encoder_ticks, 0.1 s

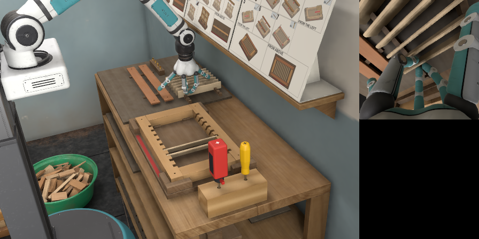R joints -10 60 84 9 34 93, 651 130 49, 2 9 -100, 0 -100 -9, 14, tips 0 -15 147, 112 -36 130, 9 12 147, -9 12 146, -113 -37 129. Torso joints 752. Base. Camera 105 -1463 882, 26 83 -50, 94 -34 -8
1931,2725,3008,2149,2436,3104,14,0,-15,147,112,-36,130,9,12,147,-9,12,146,-113,-37,129,752,0,0,2048

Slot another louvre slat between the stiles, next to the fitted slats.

1931,2725,3009,2149,2436,3104,5,0,-10,147,113,-37,129,6,7,147,-6,8,146,-113,-37,128,752,0,0,2048
